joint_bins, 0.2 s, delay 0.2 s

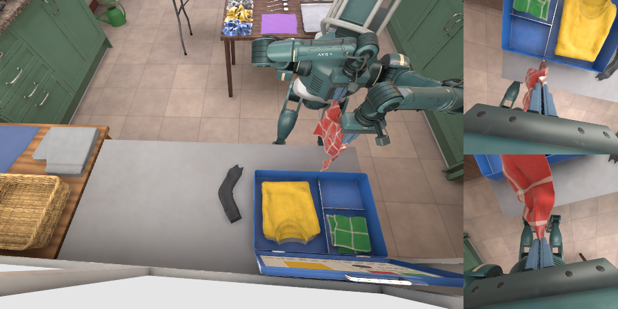R joints 129 15 -79 102 132 -99 81, 273 7 1103, -1 0 -100, 24 -97 -1, 2. L joints 123 17 -92 75 -60 105 77, 452 55 1099, -1 -1 -100, 25 -97 1, 2. Torso joints 277. Base. Camera 916 -178 1725, -42 -18 -89, -30 95 -5

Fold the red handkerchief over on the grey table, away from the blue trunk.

128 129 128 128 128 128 128 0 128 128 128 128 128 128 128 0 128 129 125 128
